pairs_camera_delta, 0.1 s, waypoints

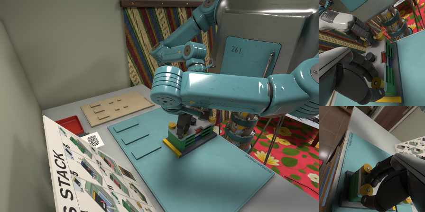R 161 16 637, 0 86 52, 15 51 -85, 25, tips 12 27 124, 24 67 125, 7 68 125. L 73 80 530, 0 86 52, -40 47 -78, 26, tips 17 -27 124, 23 -68 125, 6 -67 125. Base. Camera 443, 0 -86 -52

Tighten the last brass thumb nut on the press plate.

R: position x=+0 y=+1 z=+1 rotation rx=+0.2 ry=-22.3 rz=-13.3 grip=+3 thumb thumb_x=+2 thumb_y=-1 thumb_z=+0 index index_x=+0 index_y=+0 index_z=+0 middle middle_x=+0 middle_y=+1 middle_z=+0 | L: position x=+0 y=+0 z=+0 rotation rx=-0.1 ry=-22.0 rz=-13.3 grip=+1 thumb thumb_x=-1 thumb_y=+1 thumb_z=-1 index index_x=+0 index_y=+0 index_z=+0 middle middle_x=+0 middle_y=+0 middle_z=+0 | base forward=+0 left=+0 turn_left=+0.0
